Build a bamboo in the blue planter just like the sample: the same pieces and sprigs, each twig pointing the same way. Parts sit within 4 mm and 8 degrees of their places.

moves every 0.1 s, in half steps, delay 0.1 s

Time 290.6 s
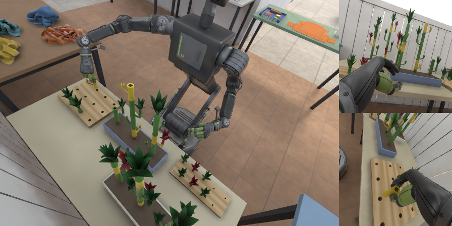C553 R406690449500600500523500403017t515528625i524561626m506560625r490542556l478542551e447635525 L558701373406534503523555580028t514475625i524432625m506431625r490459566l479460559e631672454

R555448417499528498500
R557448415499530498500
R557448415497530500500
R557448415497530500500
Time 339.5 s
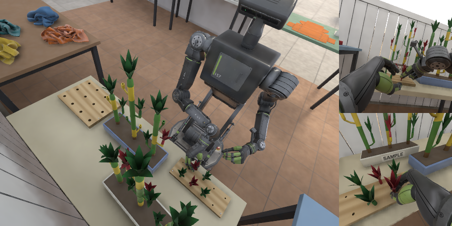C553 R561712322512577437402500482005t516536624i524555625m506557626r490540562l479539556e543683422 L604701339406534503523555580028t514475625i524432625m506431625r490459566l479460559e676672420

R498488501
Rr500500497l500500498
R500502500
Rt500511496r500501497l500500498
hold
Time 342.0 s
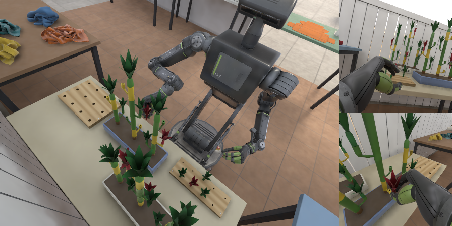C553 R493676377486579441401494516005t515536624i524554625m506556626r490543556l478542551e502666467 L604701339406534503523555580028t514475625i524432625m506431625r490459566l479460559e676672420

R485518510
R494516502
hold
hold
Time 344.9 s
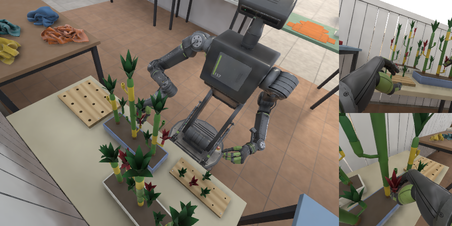C553 R487680369485582445402494517005t515535624i523554625m506556625r490543556l478542551e502667461 L604701339406534503523555580028t514475625i524432625m506431625r490459566l479460559e676672420

R500508500
R500510500
R500514500e497496503
R500516500
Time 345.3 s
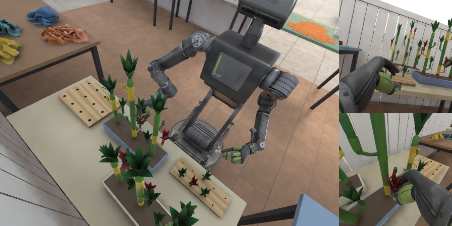C553 R487681369485582445402494517005t515535624i523554625m506556625r490543556l478542551e502668462 L604701339406534503523555580028t514475625i524432625m506431625r490459566l479460559e676672420

R499516498
R500518500t500508498i500497499m500495498
R500512500t500503499i500499499m500498499
Rt500499500i500501500m500501500
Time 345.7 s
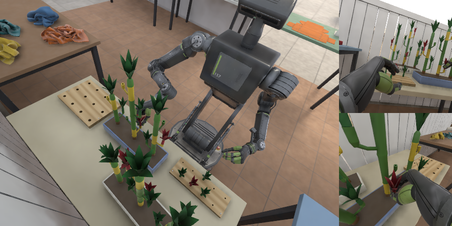C553 R487685369485582445402494517005t515535624i524554625m506556626r490543556l478542551e503668463 L604701339406534503523555580028t514475625i524432625m506431625r490459566l479460559e676672420

Rt500497500i500503500m500503500
Rt500495500i500505500m500505500
Rt500488500i500515500m500513500r500498504l500498503
Rt500492500i500512500m500510500l500499503
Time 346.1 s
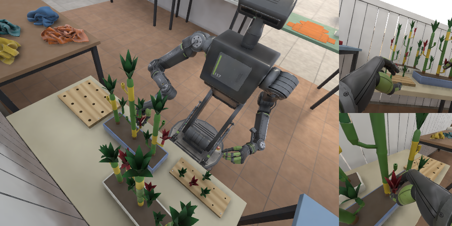C553 R487685369485582445402494517011t515532624i524557625m507559626r490543556l478542551e503668463 L604701339406534503523555580028t514475625i524432625m506431625r490459566l479460559e676672420

Rt500496500m500506500r500498507l501498506
Rr500500504l501499503
Rr500500503l500500502
Rr500500502l500500502
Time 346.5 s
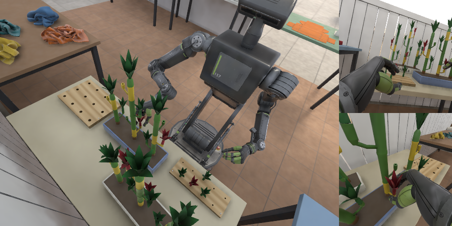C553 R487685369485582445402494517029t515525624i524569625m507569626r490541562l479540556e503668463 L604701339406534503523555580028t514475625i524432625m506431625r490459566l479460559e676672420

Rr500500502
R501502502r500500502
R506496516r500500502l500500501
R511494535l500500501
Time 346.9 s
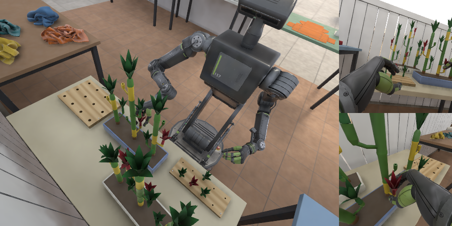C553 R487685369485582445402494517029t515525624i524569625m507569626r490541564l478540558e503668463 L604701339406534503523555580028t514475625i524432625m506431625r490459566l479460559e676672420

R524506550r500499501
R539522559
R558540563502496499500l501499501e519494565
R574552553502492499500e522498560
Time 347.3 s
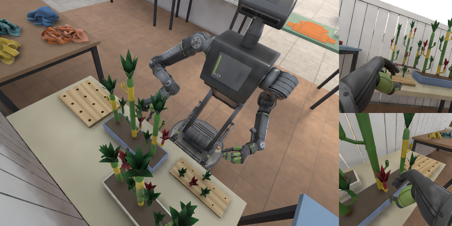C553 R491685378485582445402494517029t515525624i524569625m507569626r490541566l478540559e504667473 L604701339406534503523555580028t514475625i524432625m506431625r490459566l479460559e676672420

R581548503500488497500e534526506
R583536446500486497500e539554447
R576524407500484497500e539560410
R567518396500484497500e537550398
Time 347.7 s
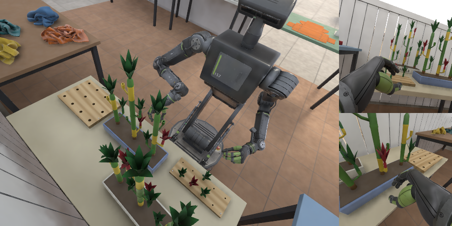C553 R510695380491582444400496509029t515525624i524569625m507569626r490540566l479539560e511672474 L604701339406534503523555580028t514475625i524432625m506431625r490459566l479460559e676672420

R564516393500486497500e536536397
R563514395502486496500e537526398
R563514395502484496500e538518402
R564516396500484497500e536510407
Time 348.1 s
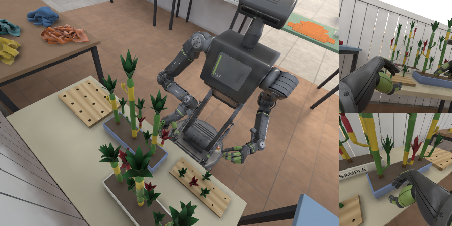C553 R525699357499583444400498498029t515525624i524569625m507569626r490540566l479539560e520681451 L604701339406534503523555580028t514475625i524432625m506431625r490459566l479460559e676672420

R560522394500484497500e537502411
R551530399500486497500e538496421
R537540414500490497500e531494437
R524546433499492498500e525494452
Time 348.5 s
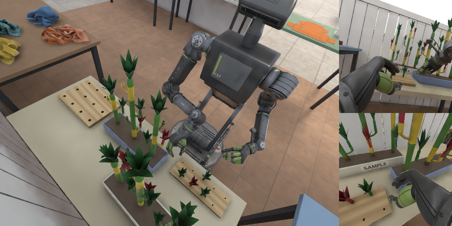C553 R538704334507583445401499486029t515525624i524569625m507569626r490540566l479539560e528682431 L604701339406534503523555580028t514475625i524432625m506431625r490459566l479460559e676672420

R514540454
R504528473
R498516488
hold
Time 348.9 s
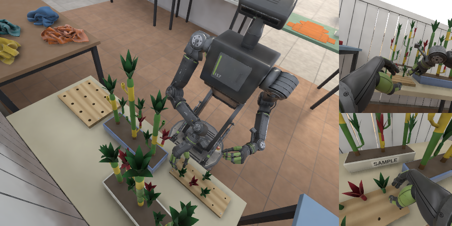C553 R542711323510583445402500482029t515525624i524569625m507569626r490540566l479539560e533681424 L604701339406534503523555580028t514475625i524432625m506431625r490459566l479460559e676672420

hold
hold
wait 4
R498504501
hold
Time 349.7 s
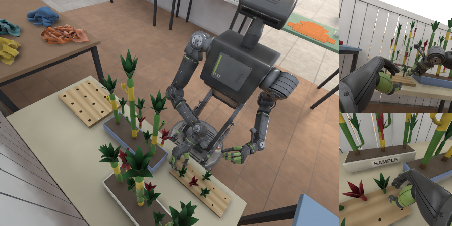C553 R542712322510583445402500483029t515525624i524569625m507569626r490540566l479539560e533681423 L604701339406534503523555580028t514475625i524432625m506431625r490459566l479460559e676672420

hold
hold
R502508490
R503516479
R504518471
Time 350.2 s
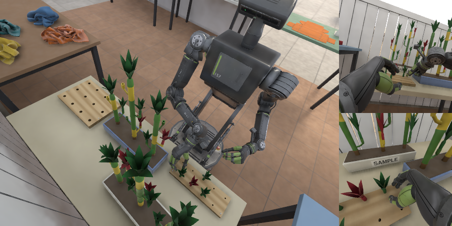C553 R542713322510583445402500483029t515525624i524569625m507569626r490540566l479539560e534681423 L604701339406534503523555580028t514475625i524432625m506431625r490459566l479460559e676672420

R503516469t500505500i500496500m500494500
R502512472e504488473
R503508479i500496500m500494500e496486477
Rt500504500i500496500m500494499
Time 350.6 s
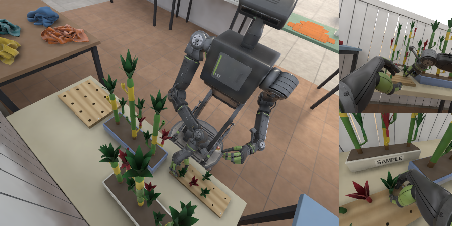C553 R543716315510583445402500483022t515528624i524566625m507564626r490540566l479539560e536679417 L604701339406534503523555580028t514475625i524432625m506431625r490459566l479460559e676672420

Rt500504500i500496500m500495500
Rt500504500i500495500m500495500
Rt500504500i500495500m500495500
Rt500504500i500495500m500495500
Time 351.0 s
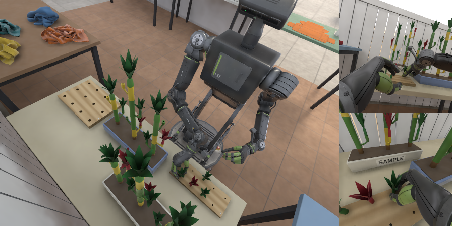C553 R543716314509583445402500483012t515533624i524561625m507558625r490540566l479539560e535678416 L604701339406534503523555580028t514475625i524432625m506431625r490459566l479460559e676672420

Rt499500500i500495500m500499500
Ri500495500
Ri500495500
Rt500503499i500498500m499498499
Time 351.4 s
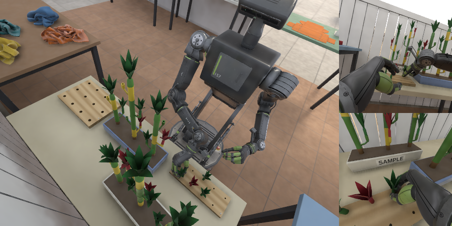C553 R543716314509583445402500483008t515533625i524556626m507556626r490540566l479539560e535678416 L604701339406534503523555580028t514475625i524432625m506431625r490459566l479460559e676672420

R499500498t501508498i499499499m499496499r500500499l500500499
R499488498t501513497i499497498m499494498r500500497l500500497e486492493
R500476500t501514496i498496497m500494497l501500497e482490491
R498472501t501508498i499496499m500496498r500500497
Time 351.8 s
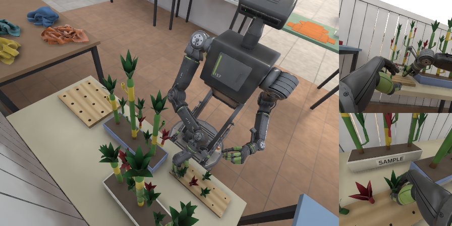C553 R543715314510583445402500483005t515535624i524555625m506555626r490540565l479539559e534677415 L604701339406534503523555580028t514475625i524432625m506431625r490459566l479460559e676672420

R498476501i499496499r500500497l501501497
R499486498m500495498
Rr500500497
Rr500500497l500500498
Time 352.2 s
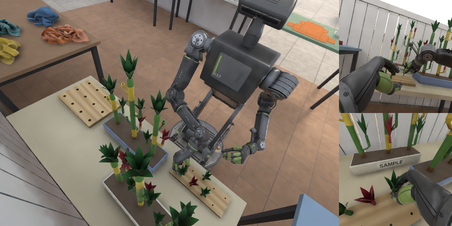C553 R543710314510583445402500483005t515535624i524555626m506555625r490540561l479540555e533676415 L604701339406534503523555580028t514475625i524432625m506431625r490459566l479460559e676672420

hold
hold
R496488517t500508497r499501499l500501499
R491472536
R482454557500498497500
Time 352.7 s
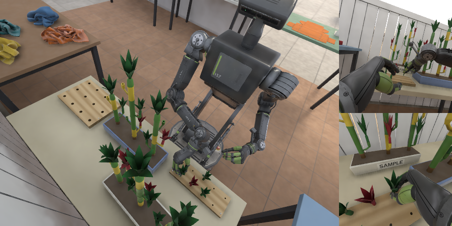C553 R543709315510583445402500483005t515535624i524555626m507555625r490540558l479540553e532676416 L604701339406534503523555580028t514475625i524432625m506431625r490459566l479460559e676672420

R475440573502498493500t500509497i499496498r500501499l500501499e452502551
R463430583502496487500t500511497e440496559
R453428584504492483500t501512496i499495498m499494497r500501499e436490564
R443428582505488478500r500501499e433482567
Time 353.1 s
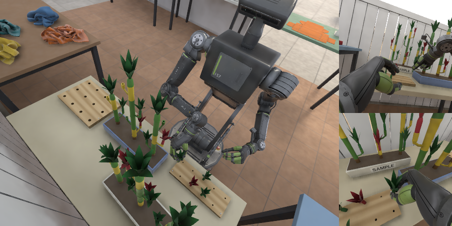C553 R538696330515583446402505481005t515535624i524554625m507555625r490541557l478541552e522677426 L604701339406534503523555580028t514475625i524432625m506431625r490459566l479460559e676672420

R435430578505488475500e432474568
R426434573505490478500t501511497r500501499e435468568
R420434570503492482500e439462567
R418434567501498489500e446458564
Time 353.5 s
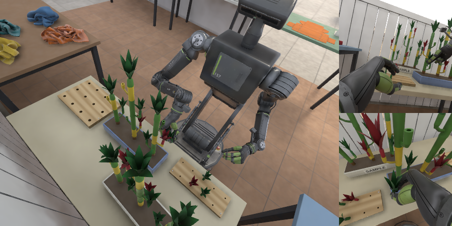C553 R527682346530581450405520475004t515535624i524554625m506555625r490542557l478542551e508672441 L604701339406534503523555580028t514475625i524432625m506431625r490459566l479460559e676672420

R418436564500504497500
R418436564501510507500
R419436565501516517500
R421438564501520523500t501510497i499496498m500495498
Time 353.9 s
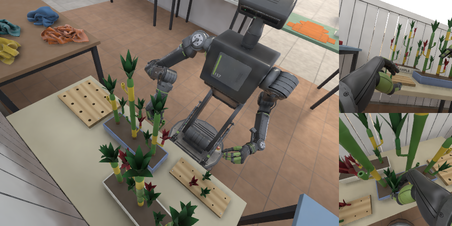C553 R509667361535579450406525475004t515535624i524554625m506555625r490542556l478542551e497663455 L604701339406534503523555580028t514475625i524432625m506431625r490459566l479460559e676672420

R421442561501522526500t501511497i498495498
R413458555501522526500e478456555
R410480545501520523500e488462560
R417510523500514516500t500509497i499496498
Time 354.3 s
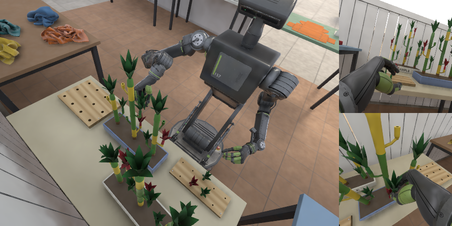C553 R491654375512584446401508490005t515535624i524554625m506555625r490542556l478542551e492653466 L604701339406534503523555580028t514475625i524432625m506431625r490459566l479460559e676672420

R433534501499508508500t500508498i500496499m500496498
R452538493500504506500t500509497m500495498
R474528493500502503500t500510497
R489516496t500509497
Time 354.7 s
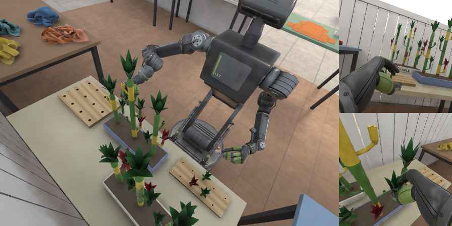C553 R474657379499584446400498499005t515535624i524555625m506556625r490542556l478542551e492651474 L604701339406534503523555580028t514475625i524432625m506431625r490459566l479460559e676672420

Rt500508498m499495498
hold
hold
R500502497
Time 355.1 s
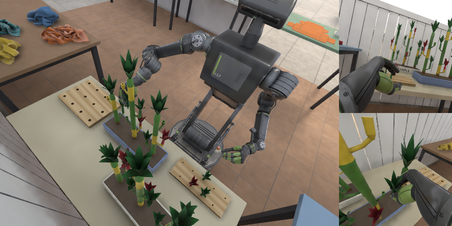C553 R471659378498584446400498500005t515535625i524554625m506555626r490542556l478542551e493652474 L604701339406534503523555580028t514475625i524432625m506431625r490459566l479460559e676672420

hold
hold
hold
hold
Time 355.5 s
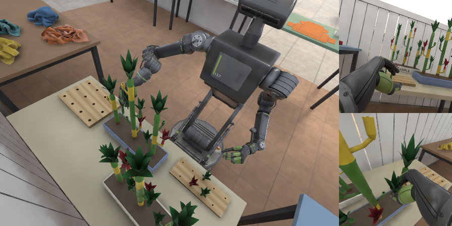C553 R471659378498584446400498500005t515535625i524554625m506555626r490542556l478542551e493652474 L604701339406534503523555580028t514475625i524432625m506431625r490459566l479460559e676672420

hold
R502500499
R503500497
hold
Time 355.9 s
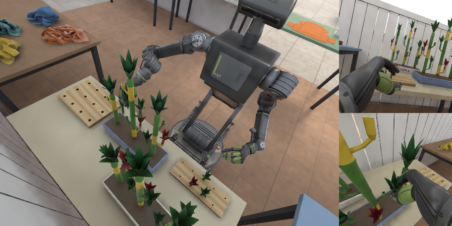C553 R471659378498584446400498500005t515535625i524554625m506555626r490542556l478542551e493652474 L604701339406534503523555580028t514475625i524432625m506431625r490459566l479460559e676672420

hold
hold
R498504486502500499500
R498508470
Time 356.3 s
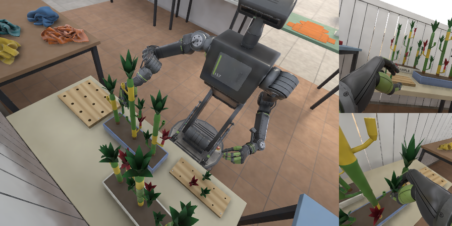C553 R471659378498584446400498500005t515535625i524554625m506555626r490542556l478542551e493652473 L604701339406534503523555580028t514475625i524432625m506431625r490459566l479460559e676672420

R498508460503500497500
R496508459503500497500
R499508467
R500510479
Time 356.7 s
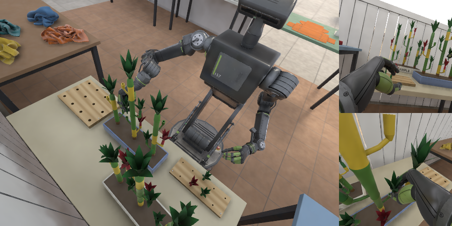C553 R471660370500585448400499499005t515535625i524554625m506555626r490542556l478542551e492655464 L604701339406534503523555580028t514475625i524432625m506431625r490459566l479460559e676672420

hold
hold
hold
hold
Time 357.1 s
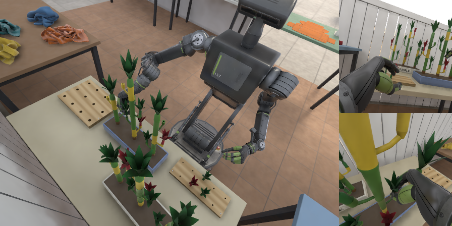C553 R471661368500585448400499500005t515535625i524554625m506555626r490542556l478542551e492656461 L604701339406534503523555580028t514475625i524432625m506431625r490459566l479460559e676672420

hold
R500502500500500497500
hold
R500504500502500499500
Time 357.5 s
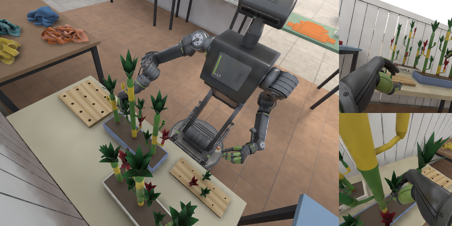C553 R471661368500585448400500500005t515535625i524554625m506555626r490542556l478542551e492656461 L604701339406534503523555580028t514475625i524432625m506431625r490459566l479460559e676672420

R500508500
R500508500
R500508500
R500512500
